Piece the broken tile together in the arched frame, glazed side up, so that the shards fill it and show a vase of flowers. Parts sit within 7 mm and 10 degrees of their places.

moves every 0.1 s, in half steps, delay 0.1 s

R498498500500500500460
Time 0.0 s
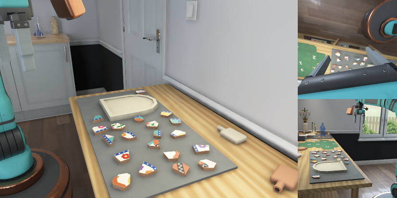C522 R438526356500600500425500566110

R500506506500496500460
R507518516500490500460
R515538531500478500467
R524558547502466500500
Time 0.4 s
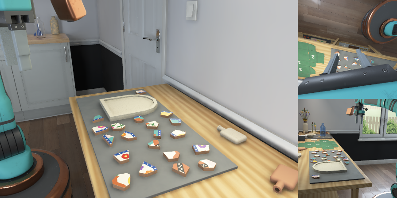C522 R439527358500600500423500564045

R535580567502454500500
R544600580500444498500
R550612592500438498500
R552618596500434498500
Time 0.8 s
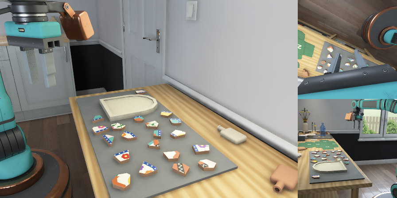C522 R445541368500600500409500541041

R552620596502434500500
R552620596502434500500
R552620596502434500500
R552620596500432498500
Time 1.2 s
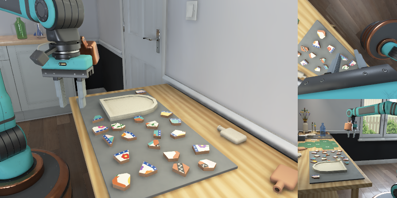C522 R454562384499600500400499504041

R552620596500432498500
R552620596502432498500
R548610590502440500500
R541596578502448500500
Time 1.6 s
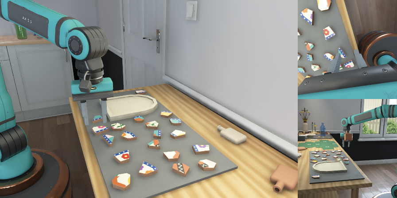C522 R464582400500600500406500465041

R529570559502460500500
R520548539502472500500
R509526524502484498500
R505512512500492498500
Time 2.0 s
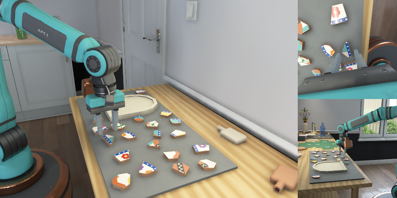C522 R469595410499600500416499445041

hold
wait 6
R496496500
R496494498
hold
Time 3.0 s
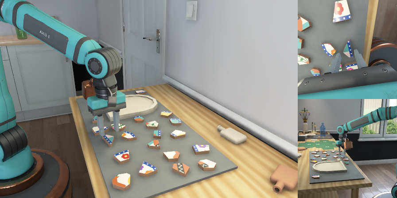C522 R470596411500600500418500443041

hold
hold
R498510500
R498522500
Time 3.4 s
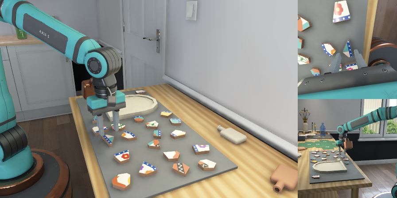C522 R469595411500600500418500443041

R500530500
R498526500
R498520500
R498512500
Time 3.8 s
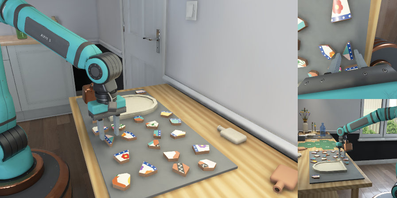C522 R470600411500600500418500443041

hold
R498502500500502500486
hold
hold
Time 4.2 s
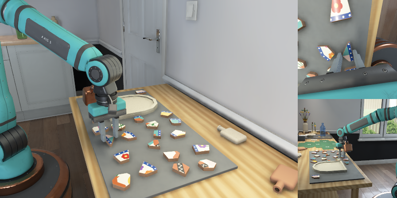C522 R470601411500600500417500444031

hold
R498496498
R498486498
R498474502
R497460514500508500500
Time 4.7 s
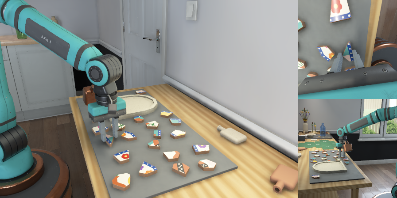C522 R470601411500600500417500444031

R493450530500518500500
R490450556500536500500
R486454585500554500500
R481466617502576500500
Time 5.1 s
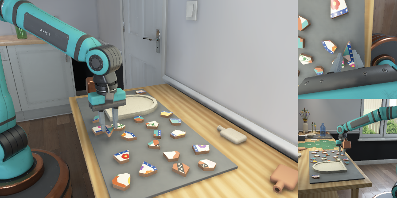C522 R469593416500600500411500455031

R476476641502590500500
R475486657502600500500
R475492663502604498500
R473496665502606498500
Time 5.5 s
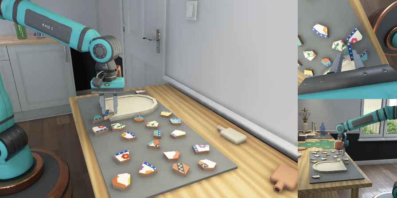C522 R466590439499600499400499505031

R473498665502606498500
R473500663502606500500
R475502659502602500500
R478506641502592500500
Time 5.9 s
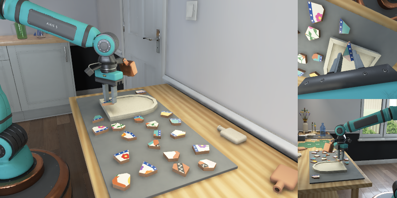C522 R462590466500600499421500561031

R481512621502578500500
R486516589502558500500
R489516561502540500500
R491512534
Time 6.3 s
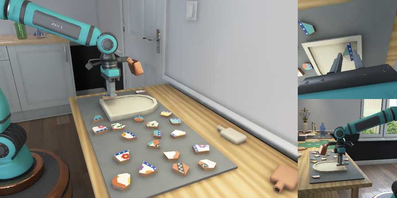C522 R459592485499600500454500589031

R495506516500510498500
hold
hold
hold
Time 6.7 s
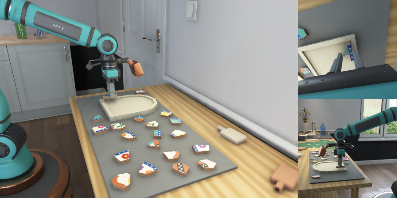C522 R459593489500600500460500592031

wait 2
R500498500
hold
R502498502
R502500502500502500500
hold
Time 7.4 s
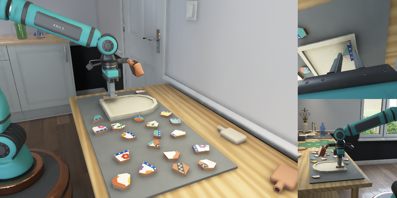C522 R459594489500600500460500592031

hold
R500500500
R498504500
R498508500
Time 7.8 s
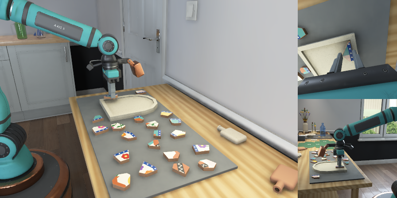C522 R460594489500600500461500592031

R498512500
R498512500
R496510500
R494508500
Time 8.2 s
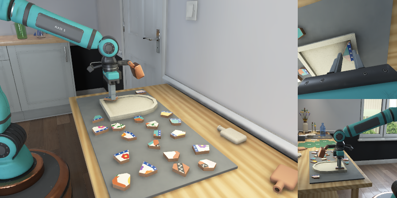C522 R460596489500600500461500592031

R494504500
R496504500
R498502500
hold
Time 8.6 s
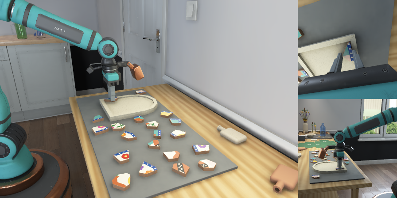C522 R459598489500600500461500592031

hold
R498498500
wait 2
R498498500502500500510
R498498500502500500505
hold
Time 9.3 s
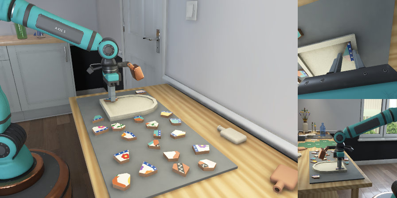C522 R459598489500600500461500592042

hold
R498494500
R498486500
R504476496500496500500
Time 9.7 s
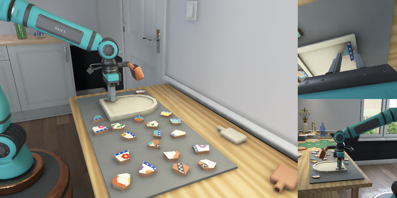C522 R459598489500600501461499592036

R515468487500490500500
R535464474500478500500
R560466459500466500500
R588472442500450500515
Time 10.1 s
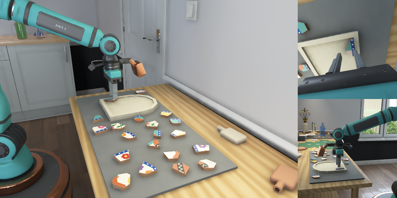C522 R463593487500600501454499589036

R615482425500436500500
R632490412500426500500
R640494406500420498500
R642496404498418498500
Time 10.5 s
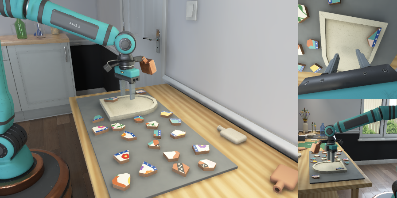C522 R482590475499600501425499566051

R642498404498418498500
R642500404498418498500
R644504406500418498500
R632510412500424498500
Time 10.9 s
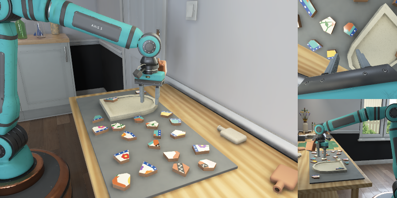C522 R506590459500600500403499525051

R615518423500434498500
R587524440498448500500
R558524459498464500500
R535520476498478500500
